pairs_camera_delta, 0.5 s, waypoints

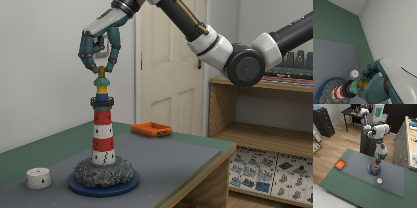R -128 -87 917, 0 97 23, -93 8 -36, 17, tips 16 30 124, 24 63 125, 6 62 125, -10 41 57, -21 40 52. Base. Camera 1268, 1 -97 -22

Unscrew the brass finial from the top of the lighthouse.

position x=+0 y=+0 z=+0 rotation rx=-0.2 ry=-53.1 rz=-12.5 grip=-15 thumb thumb_x=+0 thumb_y=+21 thumb_z=-7 index index_x=-2 index_y=-11 index_z=-4 middle middle_x=+0 middle_y=-9 middle_z=-4 ring ring_x=-1 ring_y=+2 ring_z=-2 little little_x=+0 little_y=+1 little_z=-1 | base forward=+0 left=+0 turn_left=+0.0
